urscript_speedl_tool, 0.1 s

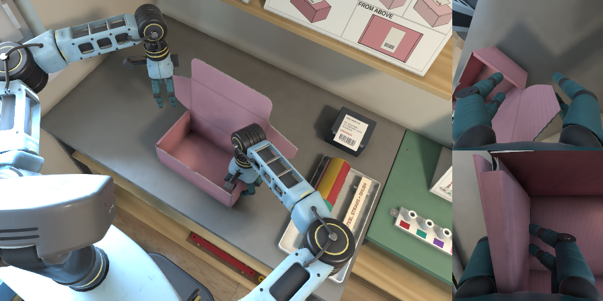R 95 913 378, 2 99 -15, -83 10 54, 3, tips 18 -12 129, 19 7 128, -19 7 127, -19 -12 129. L -131 758 605, 7 99 -9, -11 10 99, 75, tips 19 46 131, 19 -46 131, -19 -46 131, -19 45 131. Base. Camera 940, 5 88 48, 100 -5 0

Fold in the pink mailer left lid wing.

speedl(in_tool([0.000, 0.000, 0.000, 0.00, 0.00, 0.00]), a=5) # right
rq_move(255) # right
set_thumb([0.000, 0.000, 0.000]) # right
set_index([0.000, 0.000, 0.000]) # right
set_middle([0.000, 0.000, 0.000]) # right
set_ring([0.000, 0.000, 0.000]) # right
speedl(in_tool([0.076, -0.116, 0.015, -0.11, -0.11, 0.37]), a=5) # left
rq_move(83) # left
set_thumb([0.000, 0.000, 0.000]) # left
set_index([0.000, 0.000, 0.000]) # left
set_middle([0.000, 0.000, 0.000]) # left
set_ring([0.000, 0.000, 0.000]) # left
set_base([0.000, 0.000, 0.00])
